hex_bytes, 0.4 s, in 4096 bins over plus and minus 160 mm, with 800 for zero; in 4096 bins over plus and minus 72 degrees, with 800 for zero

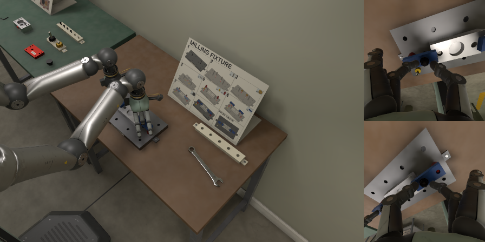R -171 1064 799, 0 100 0, 23 0 -97, 23, tips 0 -22 145, 23 94 137, 0 19 146, -23 92 138. L -287 1063 912, 0 100 -1, 43 -1 -90, 22, tips 0 21 145, 23 -88 140, 0 -18 146, -23 -91 138. Base. Camera 1158, 0 81 59, 100 0 0

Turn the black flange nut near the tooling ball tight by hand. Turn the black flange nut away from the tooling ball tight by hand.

8087FA7FB7FF7FA2ADCDA8008008008008267D580080D80D80083C7D37F28007FE7F97F82ADCEE8008008008007A47AF8007F480D8007B77BF800800800
